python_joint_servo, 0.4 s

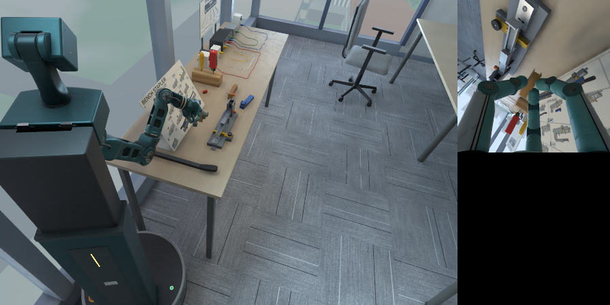R joints 33 32 106 -44 -91 -110, 493 -378 142, 42 -39 -82, 42 88 -20, 12, tips 0 -20 152, 10 6 151, -9 5 152. Torso joints 560. Base. Camera -587 -318 1024, 68 -14 -72, -13 -99 7
arm.servo_j([0.580, 0.564, 1.848, -0.769, -1.595, -1.911])
arm.gripper.move(0.012)
arm.move_thumb(0.000, -0.020, 0.152)
arm.move_index(0.010, 0.006, 0.151)
arm.move_middle(-0.009, 0.005, 0.152)
torso.move(0.560)
base.move(0.000, 0.000, 0.000)

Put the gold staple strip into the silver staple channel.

arm.servo_j([0.580, 0.576, 1.853, -0.769, -1.608, -1.924])
arm.gripper.move(0.000)
arm.move_thumb(0.000, -0.014, 0.150)
arm.move_index(0.011, 0.002, 0.150)
arm.move_middle(-0.007, 0.000, 0.150)
torso.move(0.516)
